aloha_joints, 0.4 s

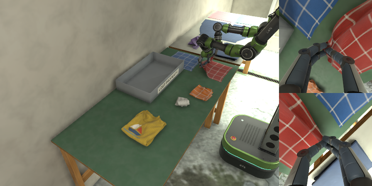R joints -9 15 76 28 -106 49, 550 -98 66, 22 1 -98, 76 -62 16, 0, tips 0 -5 145, 12 0 146, -12 2 147. L joints -9 16 75 28 -106 48, 554 96 67, 22 -2 -98, -77 -62 -16, 0, tips 0 8 146, 12 -5 147, -12 -4 147. Torso joints 737. Base. Camera 31 1598 1004, 48 -61 -62, -80 -59 -4
[-0.161, 0.275, 1.316, 0.494, -1.843, 0.844, 0.00, 0.000, 0.008, 0.146, 0.012, -0.005, 0.147, -0.012, -0.004, 0.147, -0.160, 0.265, 1.328, 0.493, -1.846, 0.854, 0.00, 0.000, -0.005, 0.145, 0.012, 0.000, 0.146, -0.012, 0.002, 0.147, 0.737, 0.000, 0.000, 0.000]

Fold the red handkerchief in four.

[-0.147, 0.134, 1.557, 0.476, -1.853, 0.747, 0.00, 0.000, -0.007, 0.139, 0.012, 0.008, 0.142, -0.012, 0.008, 0.142, -0.165, 0.119, 1.576, 0.480, -1.850, 0.775, 0.00, 0.000, 0.007, 0.139, 0.012, -0.009, 0.142, -0.012, -0.009, 0.142, 0.737, 0.000, 0.000, 0.000]
